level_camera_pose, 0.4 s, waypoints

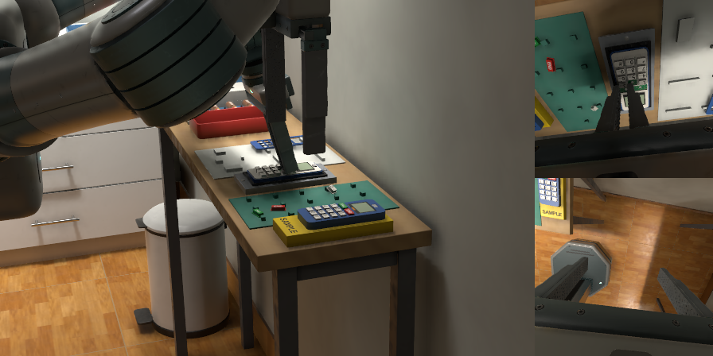R 22 301 1015, 0 100 0, 30 0 -95, 128. L 21 518 1516, 25 97 7, -28 0 96, 13. Camera 555, -1 34 94, 100 3 0
R505575504500600500530500405128 L505629629525597507472500596013

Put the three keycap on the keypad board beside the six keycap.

R505575504500600500530500404128 L505630629525597507473500596010
